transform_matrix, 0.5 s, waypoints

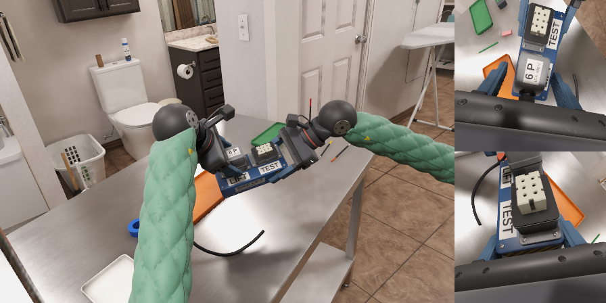R 788 85 156, 50 62 -60, 85 -24 47, 75. L 800 188 213, 20 -68 -71, -85 24 -47, 72. Camera 232 528 603, 76 -44 -49, -55 -83 -10
right matrix: -0.145 0.852 0.503 0.788 0.750 -0.237 0.617 0.085 0.645 0.467 -0.605 0.156; gripper: 0.075
left matrix: -0.485 -0.852 0.199 0.800 -0.698 0.239 -0.675 0.188 0.527 -0.467 -0.710 0.213; gripper: 0.072

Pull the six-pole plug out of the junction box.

right matrix: -0.148 0.850 0.506 0.787 0.739 -0.245 0.628 0.085 0.657 0.467 -0.592 0.158; gripper: 0.065
left matrix: -0.484 -0.852 0.198 0.799 -0.697 0.239 -0.676 0.188 0.529 -0.466 -0.710 0.213; gripper: 0.032
